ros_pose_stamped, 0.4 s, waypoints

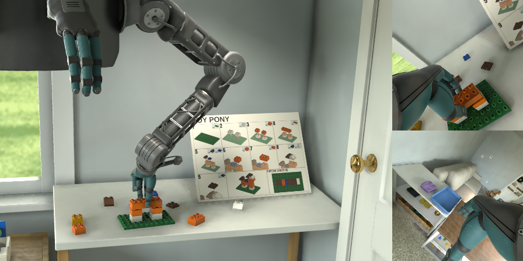R 632 -72 1355, 0 0 -100, 100 0 0, 96, tips 15 -12 123, 21 106 124, 4 106 125, -13 107 122. L -24 271 847, -1 -1 -100, 100 -9 -1, 25, tips 16 -24 124, 24 -65 125, 5 -64 125, -10 -43 56. Base. Camera 1579 -300 1535, -88 40 -26, 41 91 3
right_pose: {position: {x: 0.6319, y: -0.0722, z: 1.3550}, orientation: {x: -0.707, y: -0.707, z: 0.000, w: 0.000}}
right_gripper: {position: 0.0960}
right_thumb: {thumb_x: 0.0149, thumb_y: -0.0120, thumb_z: 0.1231}
right_index: {index_x: 0.0211, index_y: 0.1056, index_z: 0.1242}
right_middle: {middle_x: 0.0039, middle_y: 0.1063, middle_z: 0.1253}
right_ring: {ring_x: -0.0125, ring_y: 0.1067, ring_z: 0.1216}
left_pose: {position: {x: -0.0243, y: 0.2711, z: 0.8469}, orientation: {x: 0.737, y: 0.676, z: -0.007, w: 0.001}}
left_gripper: {position: 0.0252}
left_thumb: {thumb_x: 0.0155, thumb_y: -0.0245, thumb_z: 0.1241}
left_index: {index_x: 0.0238, index_y: -0.0652, index_z: 0.1249}
left_middle: {middle_x: 0.0053, middle_y: -0.0643, middle_z: 0.1249}
left_ring: {ring_x: -0.0100, ring_y: -0.0428, ring_z: 0.0557}
base: {forward: 0.0000, left: 0.0000, turn_left: 0.000}

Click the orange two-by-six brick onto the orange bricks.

right_pose: {position: {x: 0.6319, y: -0.0721, z: 1.3551}, orientation: {x: -0.707, y: -0.707, z: 0.000, w: 0.000}}
left_pose: {position: {x: -0.0231, y: 0.2722, z: 0.8326}, orientation: {x: 0.737, y: 0.676, z: -0.007, w: 0.001}}
left_gripper: {position: 0.0101}
left_thumb: {thumb_x: 0.0191, thumb_y: -0.0595, thumb_z: 0.1104}
left_index: {index_x: 0.0208, index_y: -0.0479, index_z: 0.1187}
left_middle: {middle_x: 0.0052, middle_y: -0.0470, middle_z: 0.1165}
left_ring: {ring_x: -0.0100, ring_y: -0.0429, ring_z: 0.0557}
base: {forward: 0.0001, left: 0.0000, turn_left: 0.000}
